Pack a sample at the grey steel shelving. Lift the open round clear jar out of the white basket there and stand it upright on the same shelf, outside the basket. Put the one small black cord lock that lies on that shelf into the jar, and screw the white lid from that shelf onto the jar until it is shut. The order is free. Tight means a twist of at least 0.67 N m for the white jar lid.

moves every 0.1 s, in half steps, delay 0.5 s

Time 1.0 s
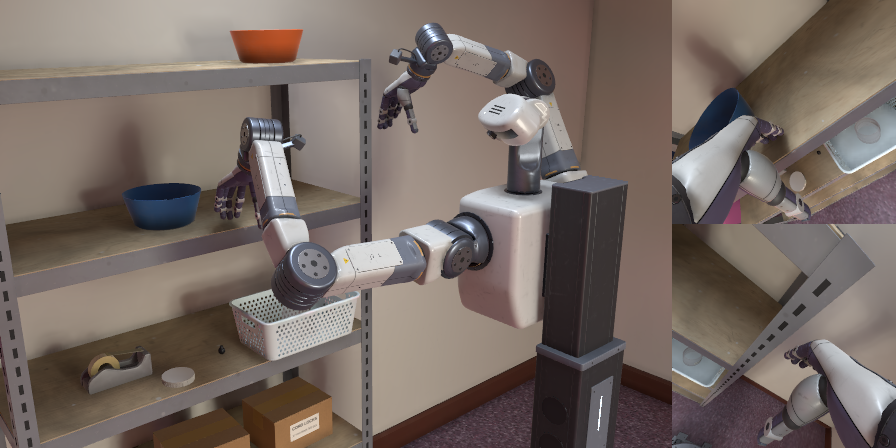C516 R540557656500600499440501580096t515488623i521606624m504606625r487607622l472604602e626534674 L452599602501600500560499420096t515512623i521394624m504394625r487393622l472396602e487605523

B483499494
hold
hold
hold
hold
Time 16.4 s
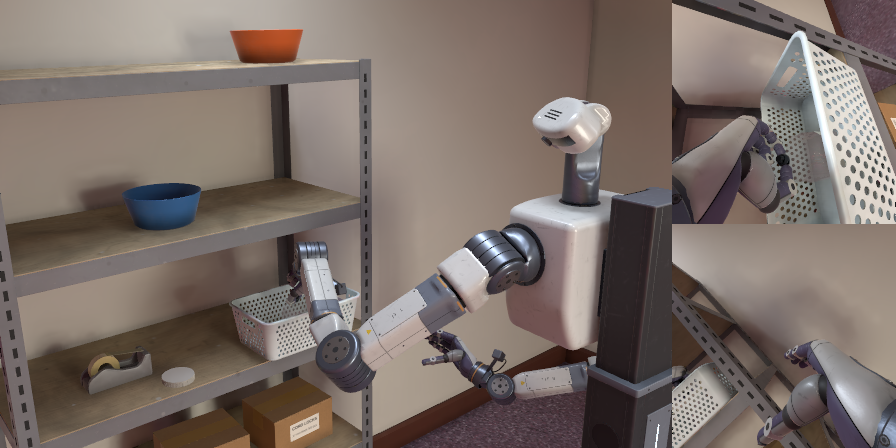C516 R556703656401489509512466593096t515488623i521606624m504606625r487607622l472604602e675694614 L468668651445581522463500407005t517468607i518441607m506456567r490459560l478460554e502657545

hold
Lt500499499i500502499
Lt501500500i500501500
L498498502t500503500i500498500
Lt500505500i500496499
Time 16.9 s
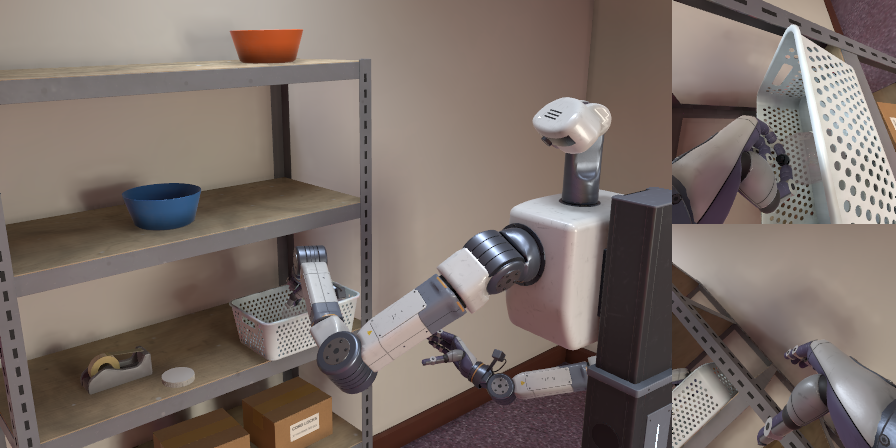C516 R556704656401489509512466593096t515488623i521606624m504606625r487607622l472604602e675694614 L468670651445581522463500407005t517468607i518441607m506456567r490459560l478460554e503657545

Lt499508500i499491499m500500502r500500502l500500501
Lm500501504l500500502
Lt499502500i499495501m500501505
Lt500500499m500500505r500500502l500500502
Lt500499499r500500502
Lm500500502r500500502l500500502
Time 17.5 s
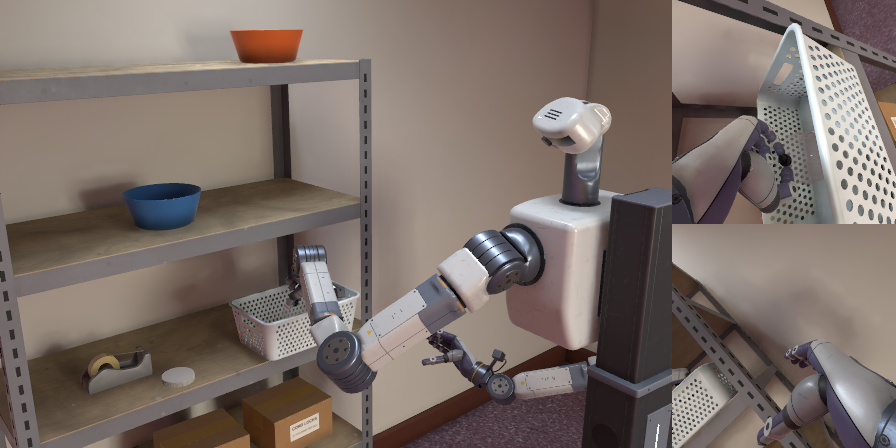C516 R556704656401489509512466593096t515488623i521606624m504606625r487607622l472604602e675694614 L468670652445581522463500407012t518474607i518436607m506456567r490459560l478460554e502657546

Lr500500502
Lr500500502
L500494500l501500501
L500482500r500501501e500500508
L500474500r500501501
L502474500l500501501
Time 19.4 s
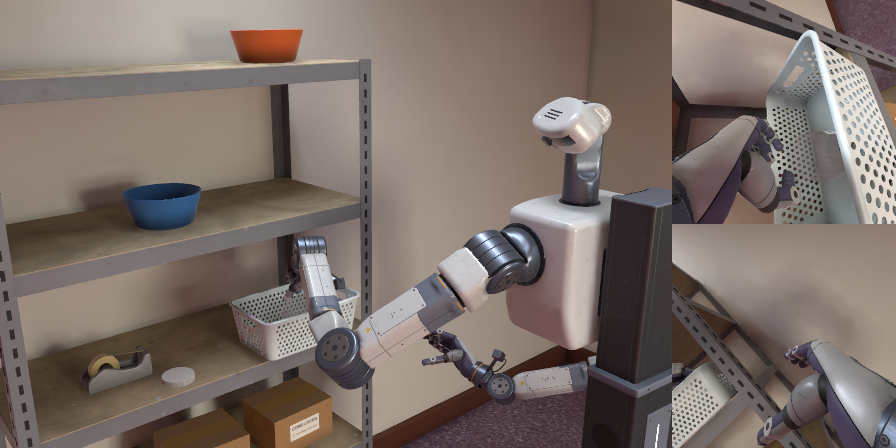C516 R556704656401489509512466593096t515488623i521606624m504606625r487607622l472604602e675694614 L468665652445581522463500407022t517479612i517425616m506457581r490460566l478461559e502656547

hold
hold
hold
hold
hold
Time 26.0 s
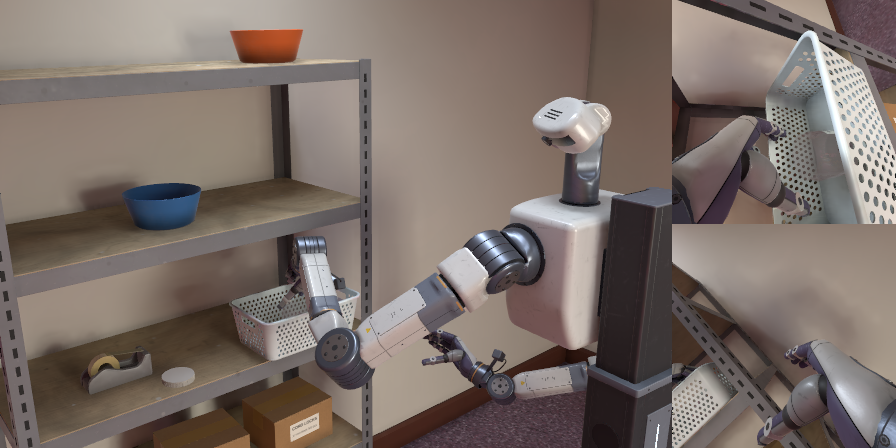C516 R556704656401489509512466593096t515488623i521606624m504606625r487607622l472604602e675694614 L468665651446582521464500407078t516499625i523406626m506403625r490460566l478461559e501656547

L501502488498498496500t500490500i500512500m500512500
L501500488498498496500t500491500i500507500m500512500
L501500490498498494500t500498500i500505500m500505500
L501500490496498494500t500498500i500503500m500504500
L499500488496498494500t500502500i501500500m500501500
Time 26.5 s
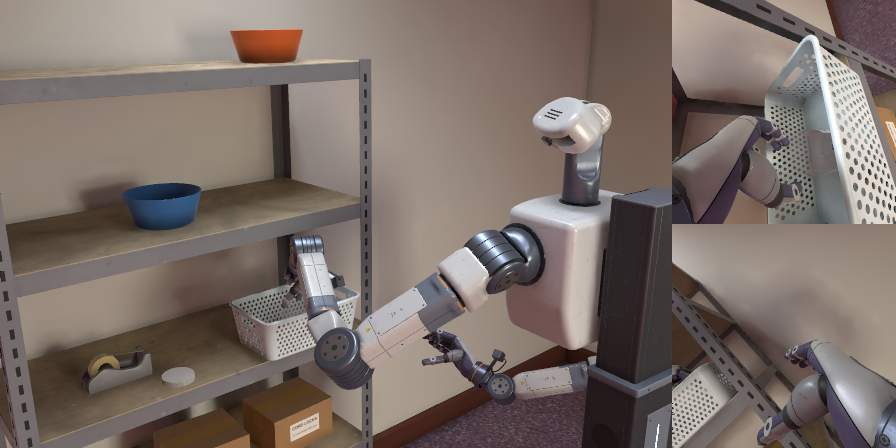C516 R556704656401489509512466593096t515488623i521606624m504606625r487607622l472604602e675694614 L468665648450585519465500406046t515483624i524423625m506421625r490460566l478461559e501655545

L499500488498498496500t500496499i500501499m500503499r500499499l501500499
L499500488498498494500t500497500i500501500m500501500r500499500l501500500
L501502490498498494500i499502500m500502500r500500499
L501500490498498494500t500497500i500502500m500502500r500500497l500500498
L500508494t500501500i500499500m500499500r500500501l500500501
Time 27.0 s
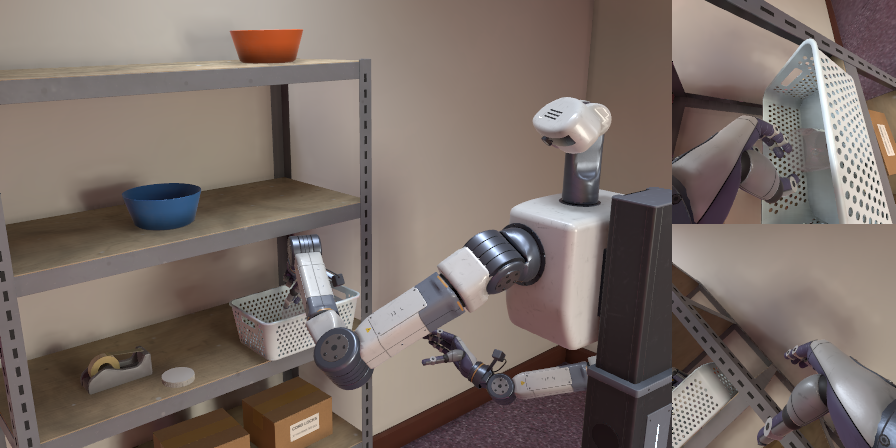C516 R556704656401489509512466593096t515488623i521606624m504606625r487607622l472604602e675694614 L468665645454587516467500406030t515477624i524432625m506432625r490460566l478461559e501654544

L500514498t500501500i500499500r500500501l500500501
L500526500t500501500
L500532500
L500532500
L500526500
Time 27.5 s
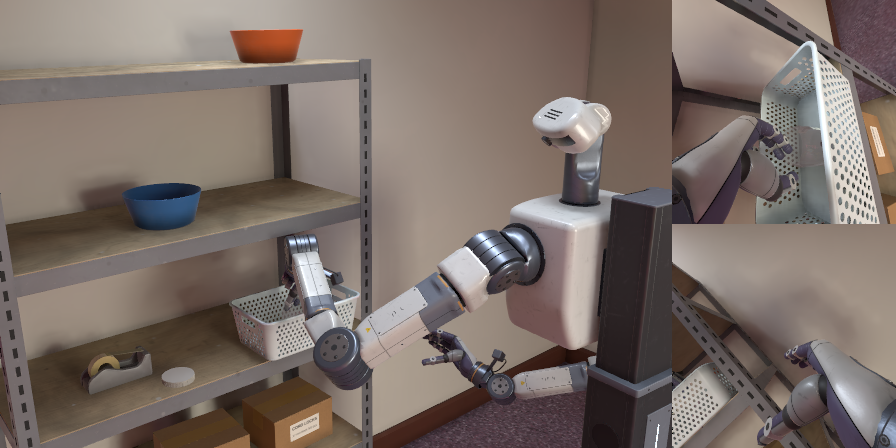C516 R556704656401489509512466593096t515488623i521606624m504606625r487607622l472604602e675694614 L468666642457589514468500405024t515473624i524434625m506434625r490460564l479461558e501654542

L500520500
L500512500
L500508500
hold
hold
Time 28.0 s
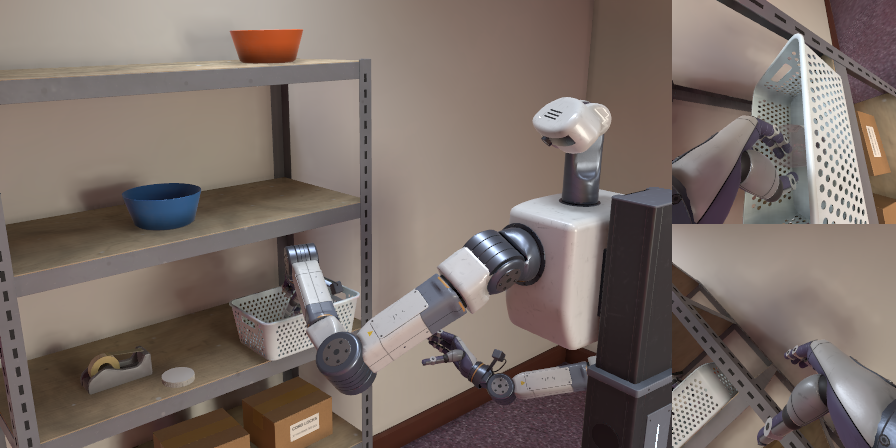C516 R556704656401489509512466593096t515488623i521606624m504606625r487607622l472604602e675694614 L468673642458589514468500405026t515474624i523432625m506432625r490460566l479461560e502656541

hold
Lt500496500i500504500m500505500
hold
Li500504500m500505500
Lt500497500i500504500m500505500
Lt500497500i500504500m500505500
Li500504500m500505500
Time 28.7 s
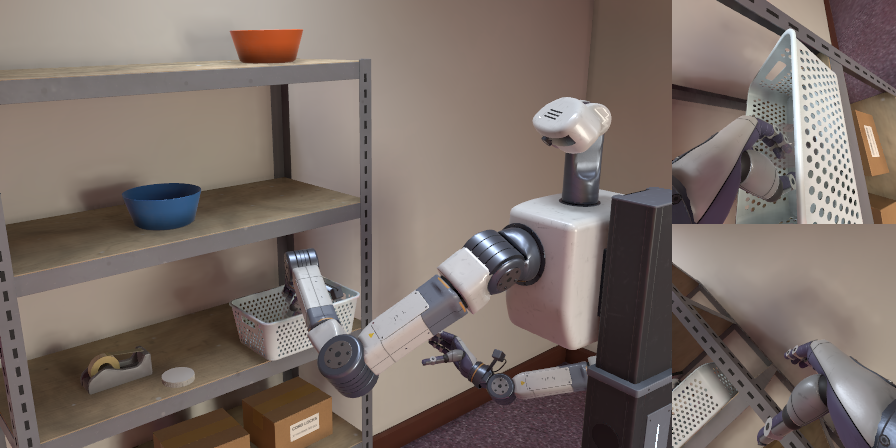C516 R556704656401489509512466593096t515488623i521606624m504606625r487607622l472604602e675694614 L468675642457589514468500405026t515474624i523433625m506432625r490460566l479461560e503657540

Lt500497500i500504500m500505500
Lt500497500i500504500m500505500
Lt500497500i500504500m500505500
Lt500496500i500504500m500505499
Lt500501500i500505500m500500499
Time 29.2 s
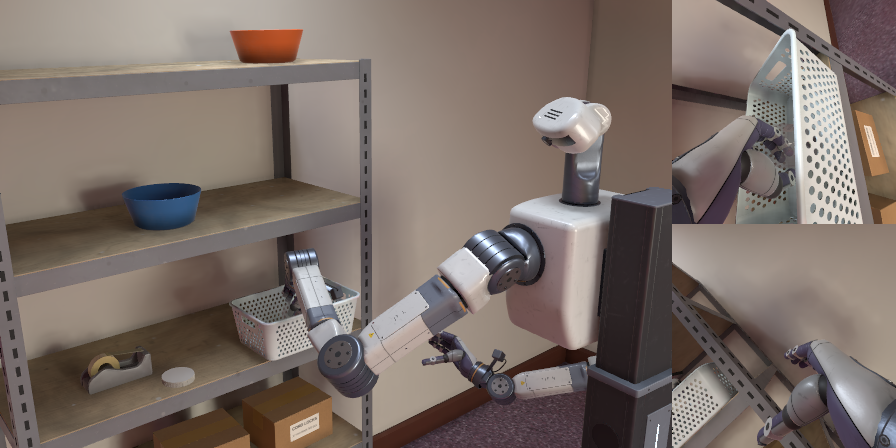C516 R556704656401489509512466593096t515488623i521606624m504606625r487607622l472604602e675694614 L468675642457589514468500405013t515468624i523439625m506441625r490460566l479461560e503657540

Li500505500
Lt500495499i500500499m500503499
Lt501488497i499502498m500507498r500500498l500500498
Lt502483494i499504497m499509496r500500497
Lt502484494i498507497m499509495l501500497
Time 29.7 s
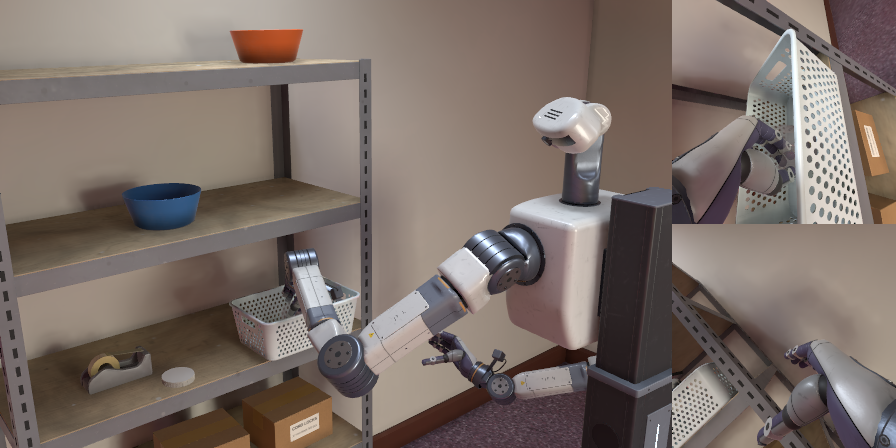C516 R556704656401489509512466593096t515488623i521606624m504606625r487607622l472604602e675694614 L468674642457589514468500405005t515466625i524446625m506446626r490460566l479461560e503657540

Lt501486495m499508496r500500497
Lr500500497l501499497
hold
Lr500500497l500500498
Ll500500498
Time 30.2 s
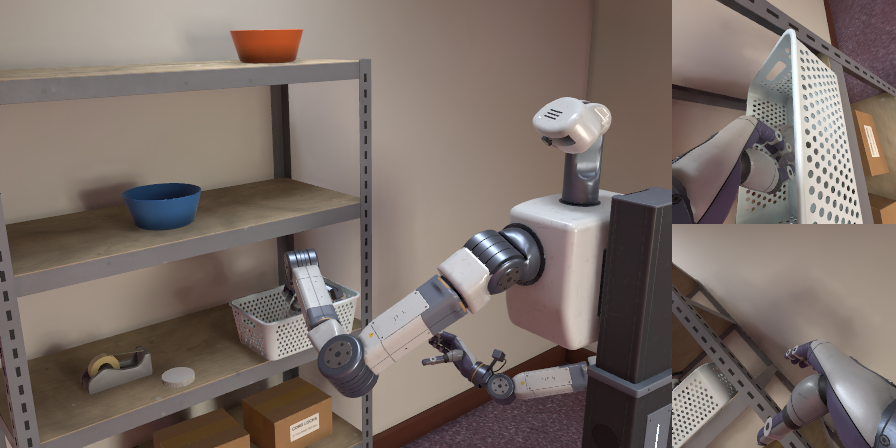C516 R556704656401489509512466593096t515488623i521606624m504606625r487607622l472604602e675694614 L468674642457589514468500405000t515462623i523447624m506448625r490460563l479461558e503657540

Lr500499497l500500498
Rt500497499i500504498m500502499
Rt500489495i500512494m500508496r500505498l500502499 Lm499508496r499499498l500499498
Rt500482489i500521487m500512492r500511494l499507495
Rt499481486i500521485m500519486r500520486l498515488
Rt500486488i500515488m500513489r500515488l498516485 Lr500499499l500499499
Ri500508492m500510492
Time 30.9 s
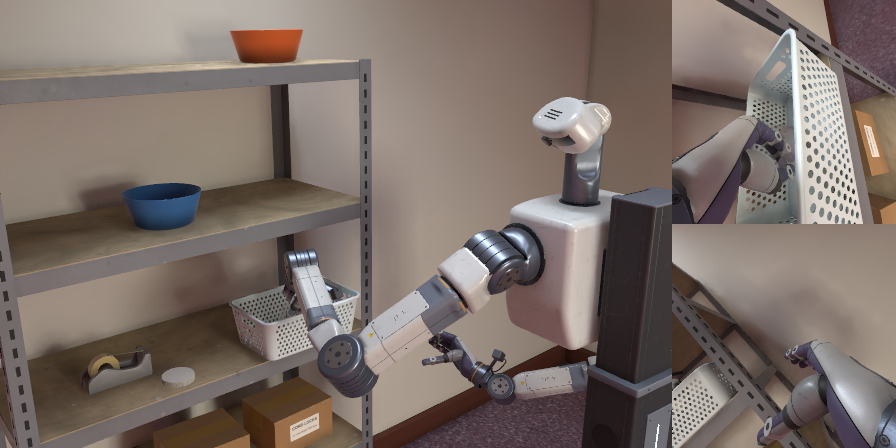C516 R556704656401489509512466593096t515487623i521606624m504607625r487607622l472604602e675694614 L468675642457589514468500405000t515462623i522448624m506448625r491459558l479460553e503657540

Rt500497497i500503496m500506496r500507494
Rt500499499i500501498r500505496
Rt500504503i500491506m500496504r500496504l501496504 L500496500
Rt500511509i500494505m500491508r500491507 L500484500
Ri500495504m500494504r500495504 L502468500502500498500
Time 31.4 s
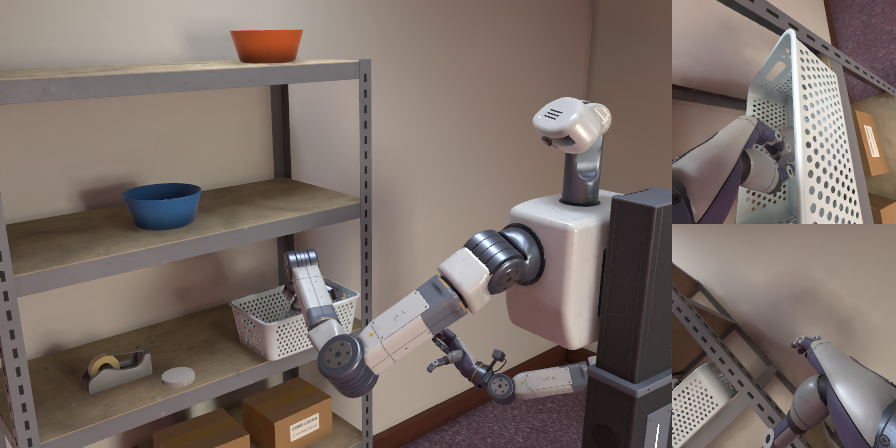C516 R556704656401489509512466593096t515465607i521629609m504626611r487626608l470620590e675694614 L468675642457589514468500405000t515462623i522448624m506449625r490458556l478459551e503657540

Rt500503503i500495504m500494504r500495504 L508446496508498492500t501486495i500506498r500499500
Rt500499499l500501499 L516432495517494487500
Rt500499499 L523432491525492481500
Rt500501501 L527440489527492475500
L531446488527492473500
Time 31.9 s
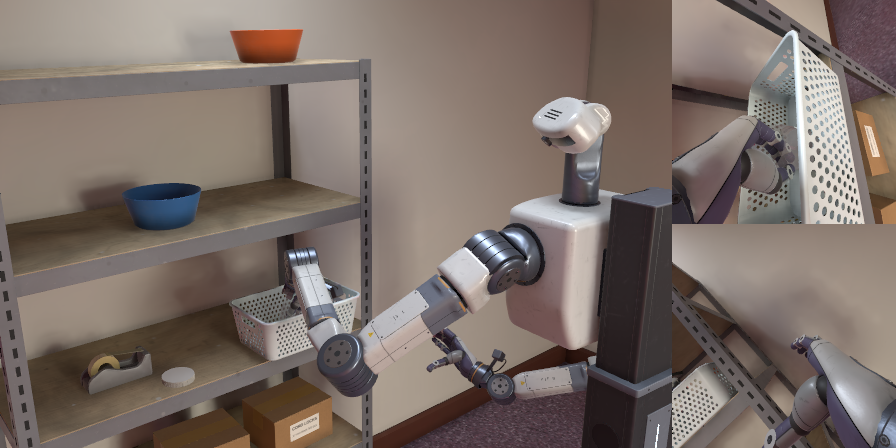C516 R556704656401489509512466593096t515472614i521623613m504623615r487623611l472615594e675694614 L468672642458589515468501405000t515462623i522448624m506449625r490458556l478458551e502656541

L537448488527492473500e519522481
Rt500502500i500498501m500498501 L553452483524494471500e523528481
Rt500501500i501500500m500500501 L569454480520494467500e525526479
Ri500501500 L587462477512496467500
Ri500501499 L598470475506496466500
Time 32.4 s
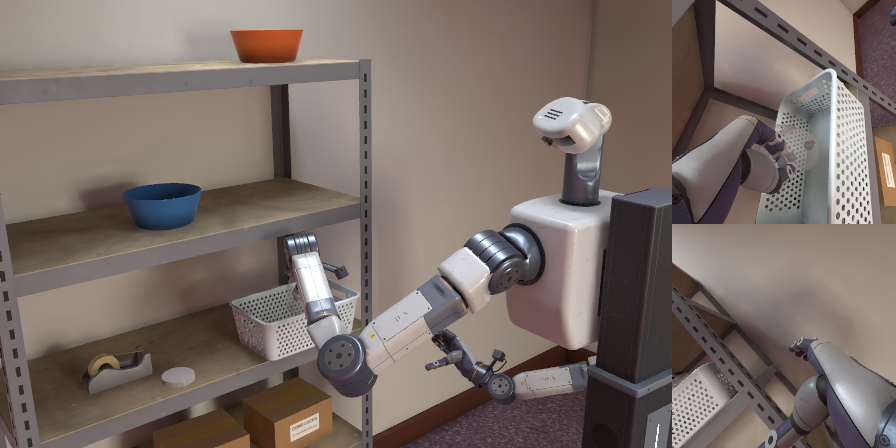C516 R556704656401489509512466593096t515473615i521619616m504620617r487620613l472615594e675694614 L474656641472591530476524406000t515462624i524448624m506449625r490457556l478458551e503655536

L603480476502498468500
L605490480500498470500i498505498m499509495
L603510494498494472500
L598532509497490474500
L589556527497488478500e543550514
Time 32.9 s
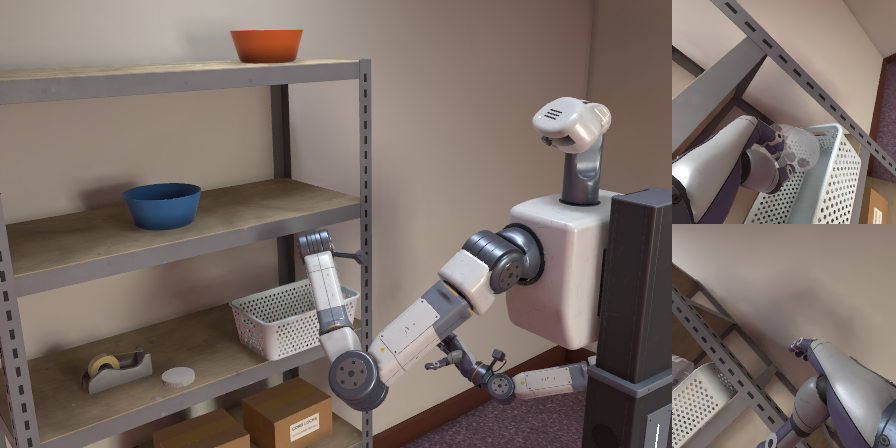C516 R556704656401489509512466593096t515475615i521619616m504620618r487620613l472615594e675694614 L496645635496590543492542410000t515462624i524448624m506449625r490457556l478458551e509661531

L574570540497486484500e549556525
L563580550497482488500e556560531
L557584553498482492500e564560534
L555584553498480494500
L555584551496480494500
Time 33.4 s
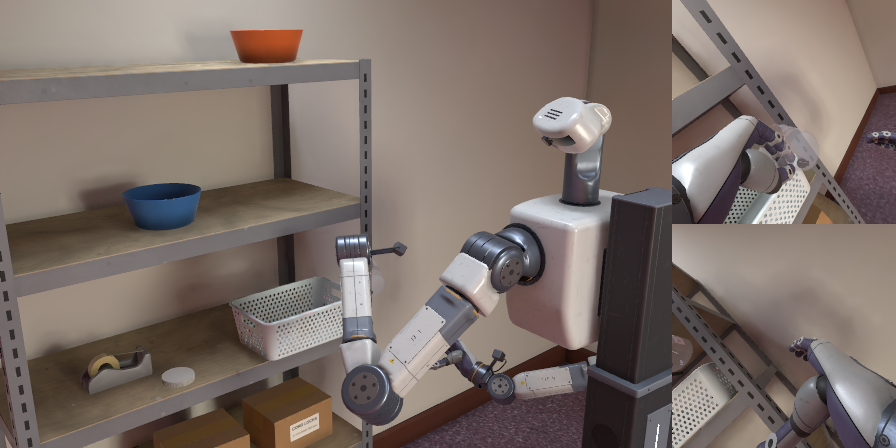C516 R556703656401489509512466593096t515475615i521619616m504620618r487620613l472615594e675694614 L519650635512590542506541409000t515462623i523448624m506449625r490457556l478458551e516668530

L558580545494474494500
L560572537492468496500
L557552523490464497500
L549532511488464499500
L540514498486464501500e572520538
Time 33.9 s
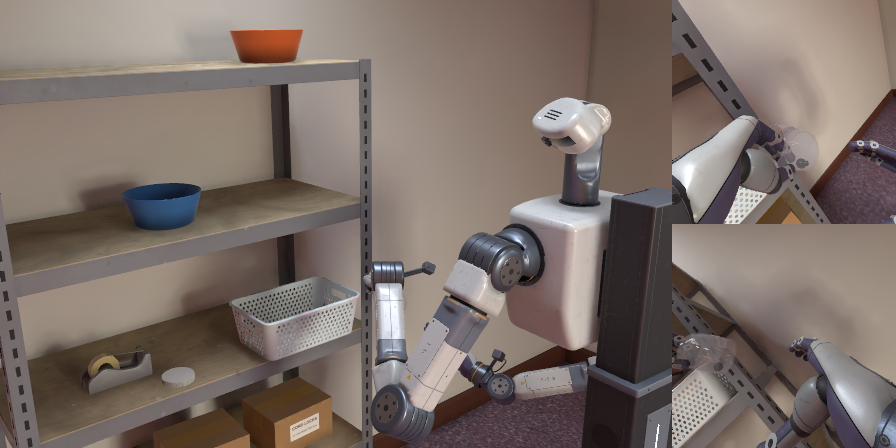C516 R556703656401489509512466593096t515475615i521619616m504620618r487620613l472615594e675694614 L534670648513590542523538411000t515462623i523448624m506449625r490457556l478458551e533683538

L537506490486462501500e546510537
L533500488486462501500e526506539
L533500488486462501500e518504545
L533498488486464503500e513502551
L533500488484464503500e515500555
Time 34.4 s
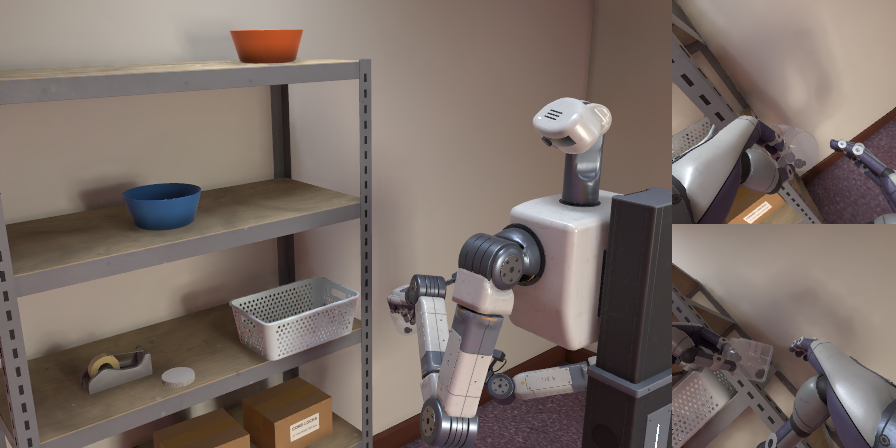C516 R556704656401489509512466593096t515475615i521619616m504620618r487620613l472615594e675694614 L547683653504593536549529418000t515462623i523448624m506449625r490457556l478458551e557693548

L533500488484464503500e529500556
L533500490486464501500t500486495e543498552
L531500490488468501500e544498546
L527498491490472501500e526496541
L518500493490478501500
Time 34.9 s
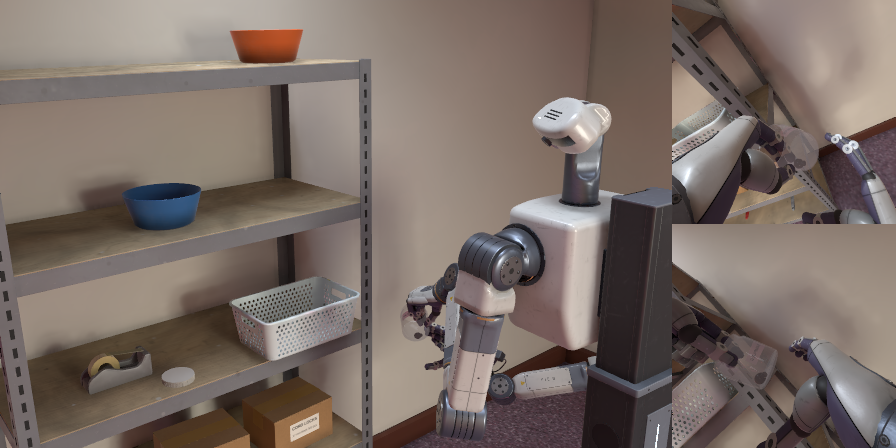C516 R556704656401489509512466593096t515475615i521619616m504620618r487620613l472615594e675694614 L555683650493597524573521435000t515462623i523448624m506449625r490457556l478458551e562694559

L512500495494484500500
L508500496496492500500
hold
L500500500
hold
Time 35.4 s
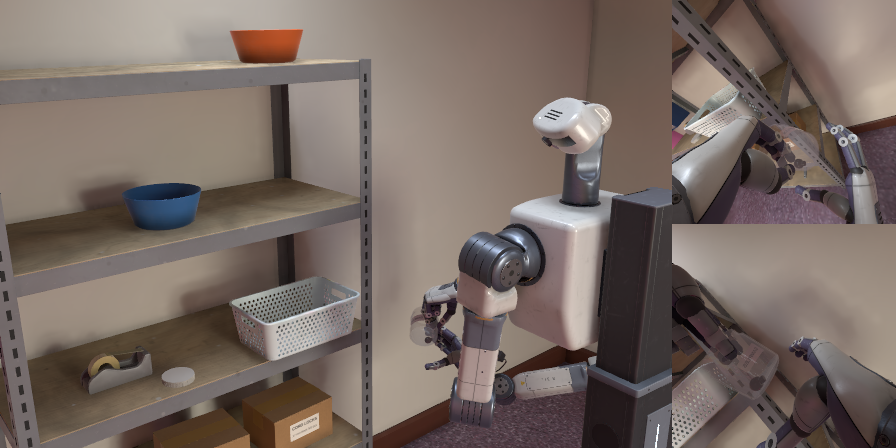C516 R556703656401489509512466593096t515475615i521619616m504620618r487620613l472615594e675694614 L562683647487598512588517455000t515462623i523448624m506449625r490457556l478458551e570693570

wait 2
L504512504500504500500e490500493
L510528509500506502500e487502483
L515544513502510504500e487504473
L519552515502512504500
L521552515502514504500
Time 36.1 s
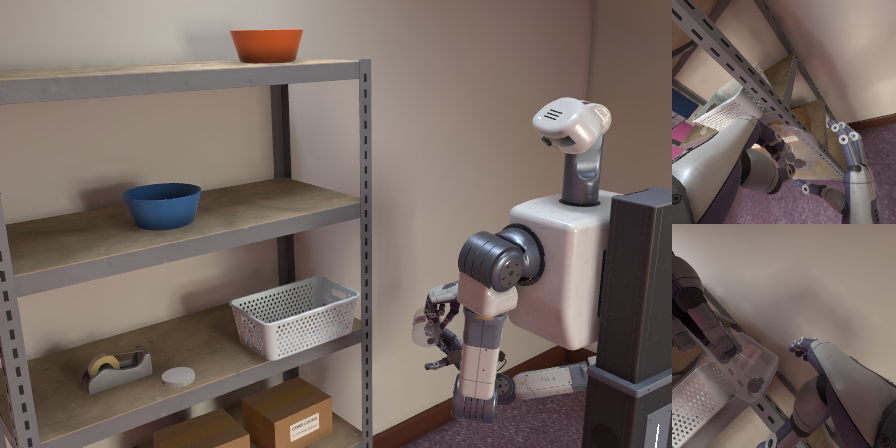C516 R556704656401489509512466593096t515475615i521619616m504620618r487620613l472615594e675694614 L563683646487599510589516458000t515462623i523448624m506449625r490457556l478458551e571693571

L523548515502512504500
L521538511
L518528509
L514518505i500504498
L510512503
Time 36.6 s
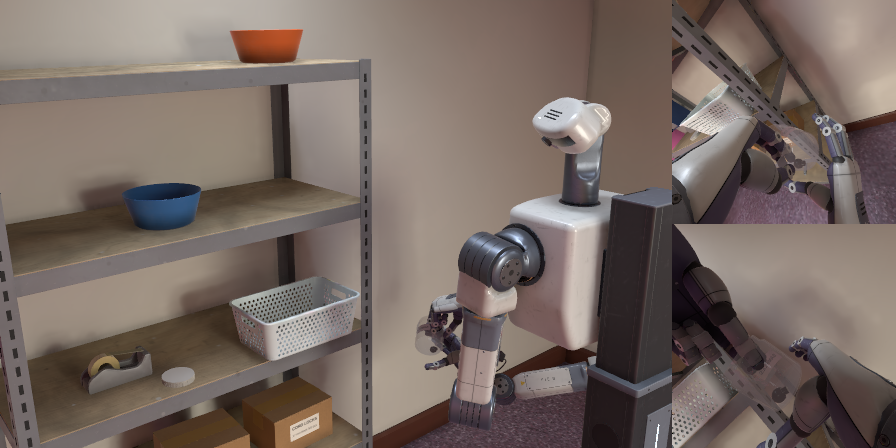C516 R556704656401489509512466593096t515475615i521619616m504620618r487620613l472615594e675694614 L566693649485598511585519450000t515462623i523448624m506449625r490457556l478458551e569694565

L506506500
hold
hold
hold
Rt491502502i501495504m500492504r499492505l499492506
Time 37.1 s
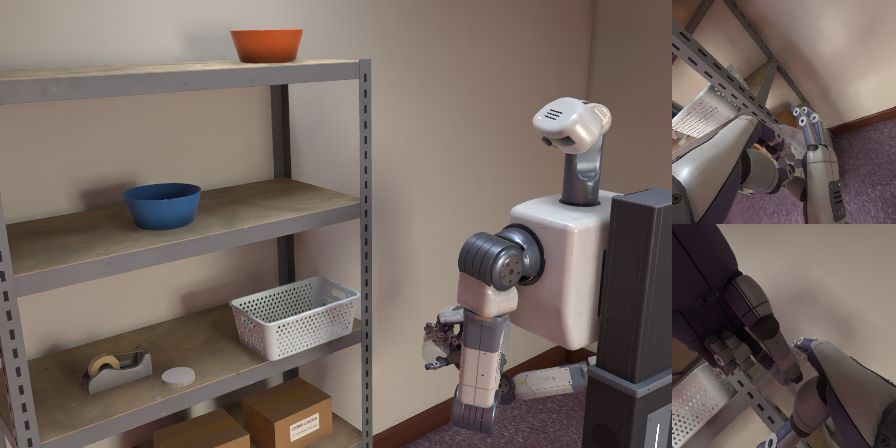C516 R556704656401489509512466593096t515475615i521619616m504620618r487620613l472615594e675694614 L570700651484598512583520448000t515462623i523448624m506449625r490457556l478458551e570694563

Rt492512506i501488505m500487503r499487505l498492506
Rt492515507i502487505m499487503r498487505l496490508
Rt493518505i504490504m497494504r495487504l498499501
Rt496525505i504487503m499487501r496487503l501501499
Rt499529504i503487503m501487501r498487502l503495503
Rt503531502i502487502m502487501r500487501l500489505
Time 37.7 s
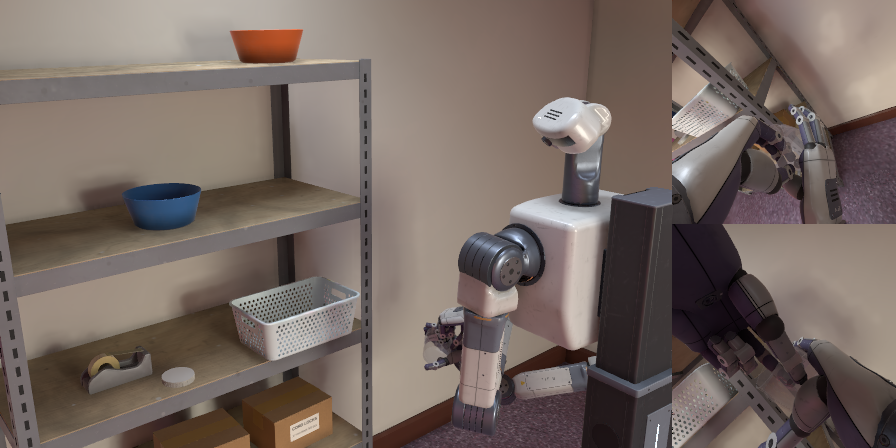C516 R556704656401489509512466593096t508478617i522614619m504613621r487613617l471607600e675694614 L571700651484598513583520448000t515462623i524448624m506449625r490457556l478458551e571694563

Rt506533498i495492502m502487500r501487501l498489505
Rt509532496i495489501m501487499r501487500l499489504 Li499504499m499510494
Rt512531495m500487498r501487499l501489503
Rt512530493m500488498r501487499l502490502
Rt511530491m500488497r501487498l502493501
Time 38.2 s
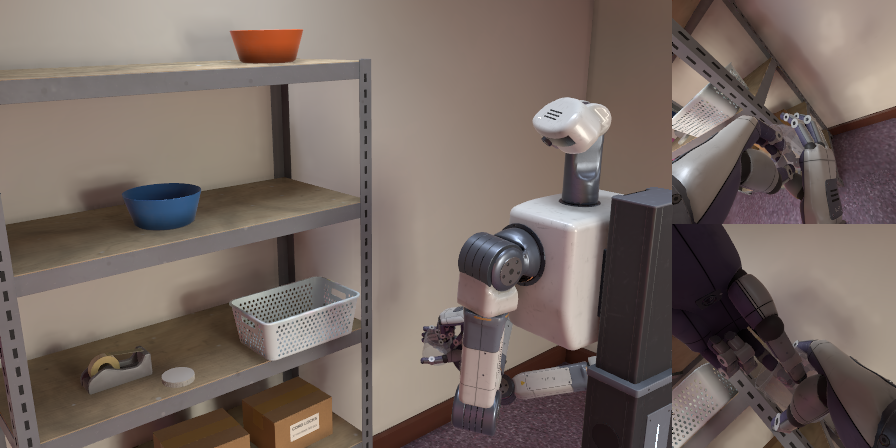C516 R556704656401489509512466593068t503511625i527596624m503594623r483592622l470600605e675694614 L571700651484598513583520448000t515462623i524447624m506449625r490457556l478458551e570694563

Rt509529490m500488497r501488498l502494500
Rt506529489m500488496r502488498l503493500 L500500500
Rt504529488m501488496r502488498l503492500
hold
R502498500t500529487m501488496r502488497l502497500
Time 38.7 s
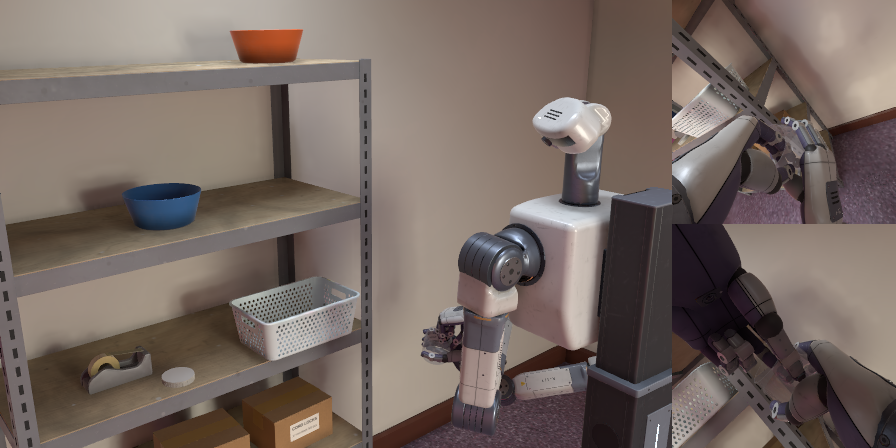C516 R556704656401489509512466593048t515523624i522593624m504580622r484580621l470584609e675694614 L571699652484598513583520448000t515462623i524447625m507449624r490457556l478458551e570694563

Rl502496499 Lt501488496m499508496
Rm500489496 L498504498t500494498i500502499m499503498
Rl503496499 Lt500500499i500499500m500499500
Rt501529489m500492497l504497500 L498506498t500502500i500497500m500497500
Ri500492501r502492499 Lt500504500i500495500m500496500
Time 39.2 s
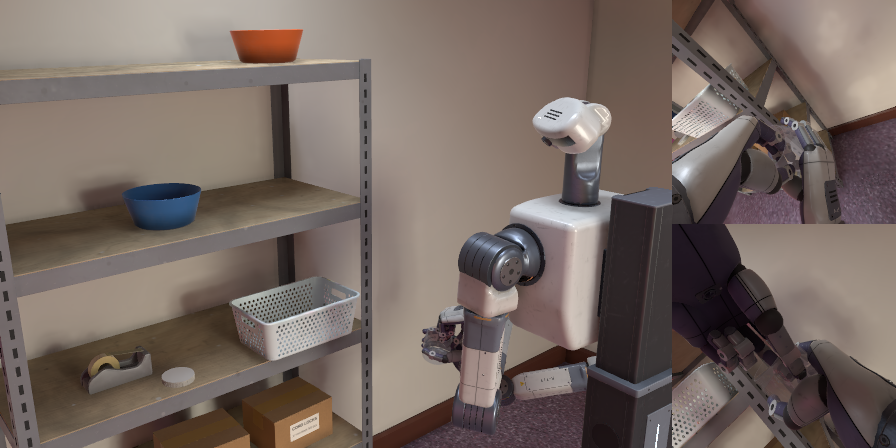C516 R556704656401489509512466593044t519525621i522592624m505576622r484575620l471577609e674694614 L571699652484598513583520448000t515463624i524447625m507450624r490457556l478458551e571694563

L498502500t500513500i500486500m501487500r500502502l500501501
Lt500517500i500485501m500481501r500502506l500502505
Lt500518500m499486501r500500505l500501504
Lt500516501m499493501r500501503l500501503
Lt499515501i500498500r500500502l501502503
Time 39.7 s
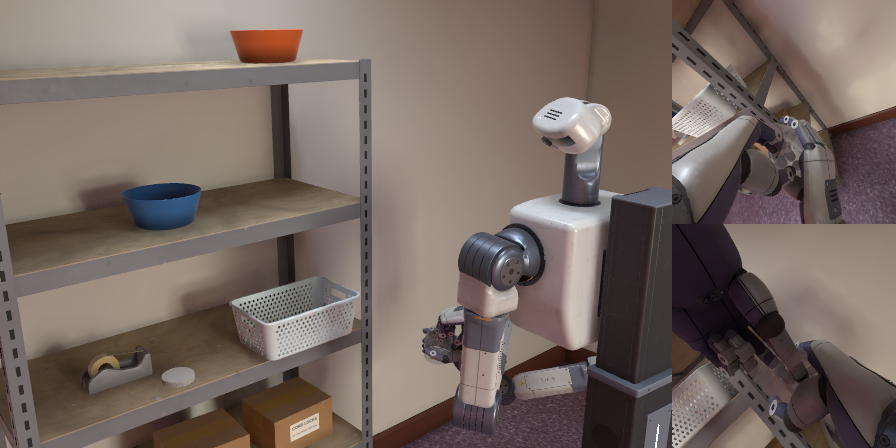C516 R556703656401489509512466593042t520525620i522592624m505573621r485573620l471575609e675694614 L571700651484598513583520448006t515466624i524444624m507446624r490457556l478458551e571694563

Lt499515502
Lt499515502r500500502l501501503
Lt498514501r500500502
Lt498513501r500500502
Lr500500502l500499501
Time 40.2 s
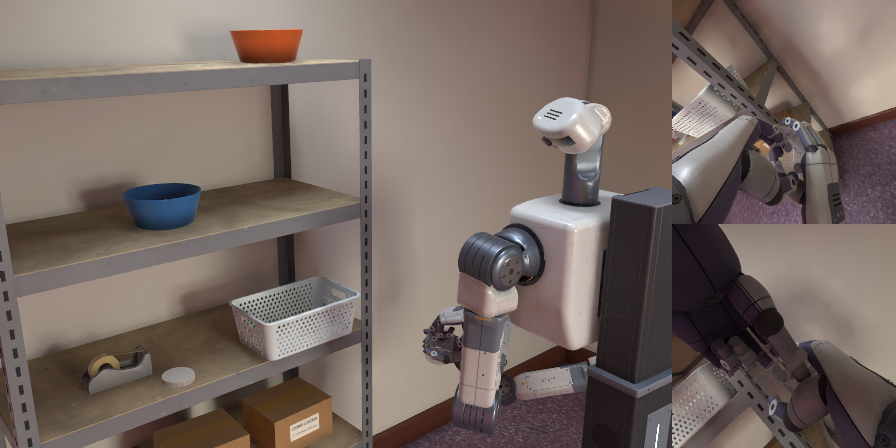C516 R556704656401489509512466593042t520525620i522592623m505573621r486573620l471575609e675694613 L570699652484598513583520448030t516475622i524430625m507430625r490459562l478461556e570694563

L504496494t498513502
L505486490
L503470484t497511501
L501456482
L501448482t500490500
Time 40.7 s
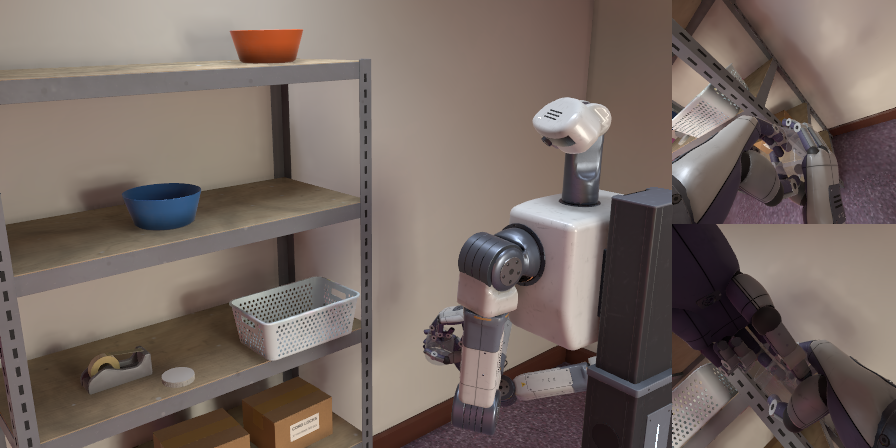C516 R556704656401488509513466593042t520525620i522592624m505573621r486573620l471575609e675694614 L570699652484598513583520448034t516479623i524430625m507430625r490459565l479462559e570694563

L501452484t501487499
L501466488t502488499
hold
hold
hold
